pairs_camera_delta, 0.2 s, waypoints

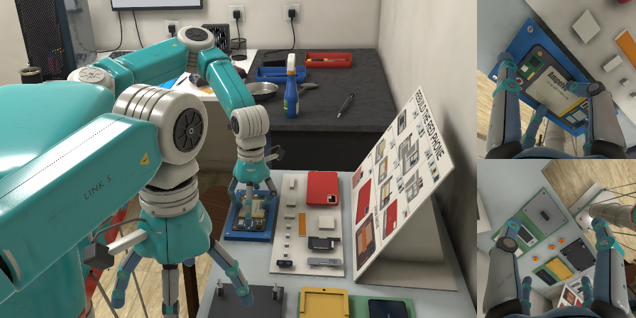R -64 157 589, 5 89 45, 2 -45 89, 126, tips 0 -73 123, 72 0 123, 0 72 123, -72 0 123. L 34 109 1249, 4 89 45, 99 3 -15, 44, tips 0 28 123, 83 0 119, 0 -30 123, -81 0 119. Base. Camera 687, -5 -89 -45

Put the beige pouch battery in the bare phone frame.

R: position x=+0 y=+0 z=+0 | L: position x=+0 y=+1 z=+1 rotation rx=+0.0 ry=-0.1 rz=+0.1 grip=+11 thumb thumb_x=+0 thumb_y=+8 thumb_z=+0 index index_x=+14 index_y=+0 index_z=-11 middle middle_x=+0 middle_y=-5 middle_z=+0 ring ring_x=-13 ring_y=+0 ring_z=-10
